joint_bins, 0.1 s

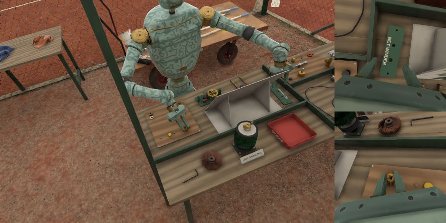R joints 63 46 -69 95 -156 60 24, 626 -221 33, 65 19 -73, 27 -96 -1, 21. L joints 65 46 -45 62 -145 93 -33, 626 438 52, 30 -6 -95, -18 -98 0, 71. Torso joints 320. Base. Camera 1354 -483 1025, -66 16 -73, 39 91 -15

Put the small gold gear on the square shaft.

131 130 128 131 137 127 119 26 128 128 128 128 128 128 128 165 128 128 128 128
